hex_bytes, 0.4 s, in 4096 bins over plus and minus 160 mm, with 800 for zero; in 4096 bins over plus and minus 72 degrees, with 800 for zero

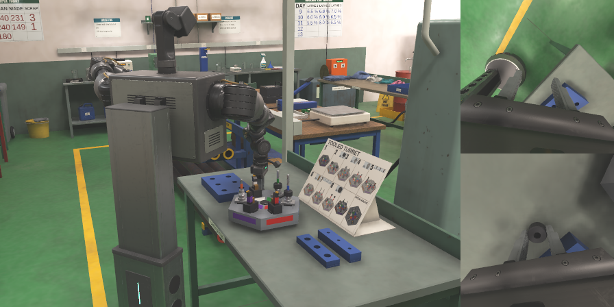R 125 731 1972, 0 100 0, -29 0 -96, 34. L -358 520 2070, 0 100 0, 71 0 71, 58. Base. Camera 751, -1 27 96, 100 2 0

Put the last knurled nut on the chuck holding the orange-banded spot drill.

8008324B47FA7F97C9C758008008008008008007A2800800800
